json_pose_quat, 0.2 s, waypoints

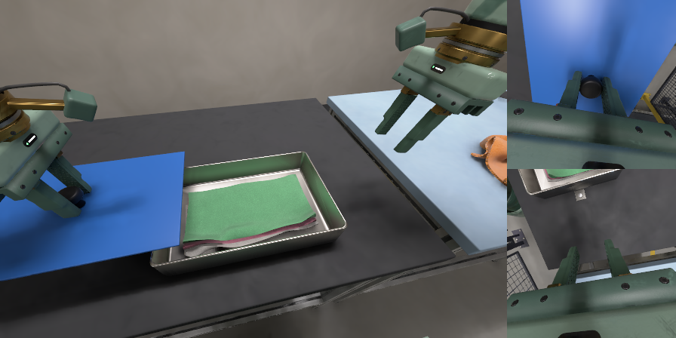R 430 -306 147, 0 18 -98, 100 -1 0, 40. L 432 215 112, 1 2 -100, -100 1 0, 31. Base. Camera 227 -16 345, 66 -14 -74, -20 -98 0
{"right": {"position": [0.430, -0.306, 0.147], "rotation": [0.064, -0.707, -0.701, -0.064], "gripper": 0.040}, "left": {"position": [0.432, 0.215, 0.112], "rotation": [0.008, -0.705, 0.709, 0.005], "gripper": 0.031}, "base": [0.000, 0.000, 0.000]}

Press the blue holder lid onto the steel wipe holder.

{"right": {"rotation": [0.064, -0.707, -0.701, -0.065]}, "left": {"position": [0.432, 0.161, 0.112], "rotation": [0.006, -0.704, 0.710, 0.002], "gripper": 0.000}}
